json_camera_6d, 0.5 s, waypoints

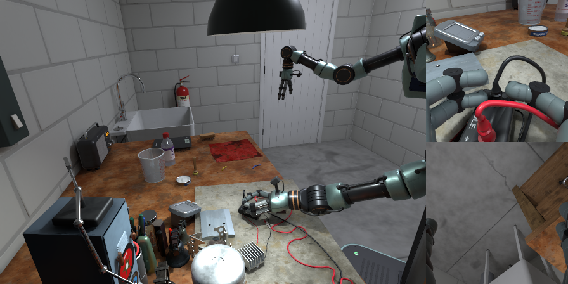R 432 -280 1430, 6 92 39, -60 34 -72, 126, tips 0 -75 146, 12 74 147, -12 74 147. L 102 199 810, -92 12 38, 34 -28 90, 16, tips 0 17 130, 12 -17 131, -12 -16 130. Camera 1410, -6 -92 -39
{"right": {"position": [0.432, -0.280, 1.430], "rotation": [0.795, 0.190, -0.576, -0.604, 0.341, -0.721], "gripper": 0.126, "thumb": [0.000, -0.075, 0.146], "index": [0.012, 0.074, 0.147], "middle": [-0.012, 0.074, 0.147]}, "left": {"position": [0.102, 0.199, 0.810], "rotation": [-0.210, -0.953, -0.217, 0.338, -0.280, 0.898], "gripper": 0.016, "thumb": [0.000, 0.017, 0.130], "index": [0.012, -0.017, 0.131], "middle": [-0.012, -0.016, 0.130]}}

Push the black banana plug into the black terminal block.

{"right": {"position": [0.432, -0.280, 1.430], "rotation": [0.795, 0.192, -0.575, -0.604, 0.340, -0.721], "gripper": 0.126, "thumb": [0.000, -0.075, 0.146], "index": [0.012, 0.074, 0.147], "middle": [-0.012, 0.074, 0.147]}, "left": {"position": [0.109, 0.143, 0.782], "rotation": [-0.207, -0.953, -0.221, 0.338, -0.282, 0.898], "gripper": 0.016, "thumb": [0.000, 0.017, 0.130], "index": [0.012, -0.017, 0.131], "middle": [-0.012, -0.017, 0.131]}}
